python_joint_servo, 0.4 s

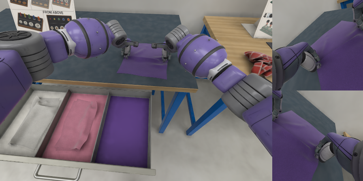R joints 89 15 -60 59 29 -63 42, 702 -91 833, 2 -3 -100, 100 -1 2, 1, tips 16 42 121, 21 56 123, 4 60 123, -12 60 122. L joints 105 21 -94 57 54 -47 47, 710 114 834, 3 3 -100, -100 8 -3, 3, tips 16 -40 122, 21 -57 124, 4 -59 124, -13 -58 122. Torso joints 408. Base. Head 6 54. Camera 166 7 1278, 58 6 -81, 10 -99 0
right.servo_j([1.545, 0.262, -1.044, 1.032, 0.508, -1.096, 0.725])
right.gripper.move(0.001)
right.move_thumb(0.016, 0.042, 0.121)
right.move_index(0.021, 0.056, 0.123)
right.move_middle(0.004, 0.060, 0.123)
right.move_ring(-0.012, 0.060, 0.122)
left.servo_j([1.827, 0.367, -1.641, 1.001, 0.949, -0.820, 0.828])
left.gripper.move(0.003)
left.move_thumb(0.016, -0.040, 0.122)
left.move_index(0.021, -0.057, 0.124)
left.move_middle(0.004, -0.059, 0.124)
left.move_ring(-0.013, -0.058, 0.122)
torso.move(0.408)
base.move(0.000, 0.000, 0.000)
head.move(0.101, 0.949)

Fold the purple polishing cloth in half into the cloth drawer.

right.servo_j([1.546, 0.259, -1.044, 1.025, 0.508, -1.093, 0.723])
right.gripper.move(0.029)
right.move_thumb(0.014, 0.025, 0.125)
right.move_index(0.021, 0.073, 0.127)
right.move_middle(0.004, 0.066, 0.125)
right.move_ring(-0.012, 0.066, 0.122)
left.servo_j([1.824, 0.363, -1.642, 0.993, 0.953, -0.818, 0.824])
left.gripper.move(0.024)
left.move_thumb(0.015, -0.026, 0.125)
left.move_index(0.021, -0.068, 0.126)
left.move_middle(0.004, -0.065, 0.125)
left.move_ring(-0.013, -0.064, 0.122)
